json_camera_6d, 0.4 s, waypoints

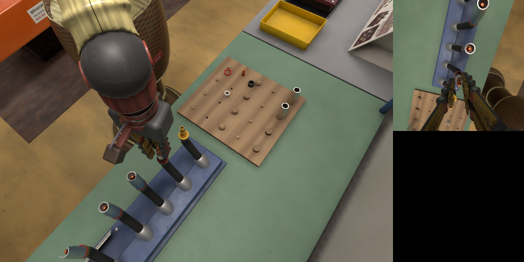R -84 41 554, 4 44 90, -93 -30 19, 18. Camera 711, -5 -44 -90
{"arm": {"position": [-0.084, 0.041, 0.554], "rotation": [-0.354, 0.847, -0.396, -0.934, -0.301, 0.190], "gripper": 0.018}}

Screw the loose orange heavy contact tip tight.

{"arm": {"position": [-0.084, 0.041, 0.554], "rotation": [-0.350, 0.849, -0.396, -0.936, -0.298, 0.188], "gripper": 0.000}}
